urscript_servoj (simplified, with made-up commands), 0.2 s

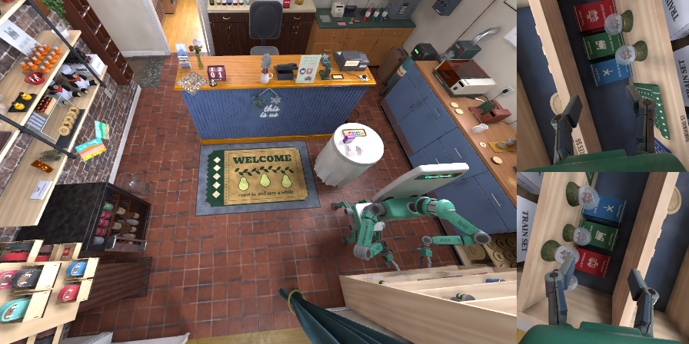R joints 90 34 52 131 -19 79 26, 496 -112 204, 92 33 -21, 20 7 98, 81. L joints 98 44 41 134 -27 73 32, 494 183 205, 92 -33 -20, -19 7 -98, 69. Torso joints 35. Base. Camera 291 -1349 1932, -43 6 -90, 8 100 3
right: servoj([1.5763, 0.5995, 0.9100, 2.2913, -0.3309, 1.3812, 0.4545])
right: rq_move(77)
left: servoj([1.7096, 0.7672, 0.7187, 2.3425, -0.4653, 1.2691, 0.5592])
left: rq_move(103)
set_torso([0.035])
set_base([0.000, 0.000, 0.0000])

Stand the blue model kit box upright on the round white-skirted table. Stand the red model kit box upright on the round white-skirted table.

right: servoj([1.5901, 0.6030, 0.9182, 2.2014, -0.3133, 1.2880, 0.4873])
right: rq_move(70)
left: servoj([1.7063, 0.7239, 0.7485, 2.2395, -0.4356, 1.2027, 0.5989])
left: rq_move(70)
set_base([0.000, 0.000, 0.0001])
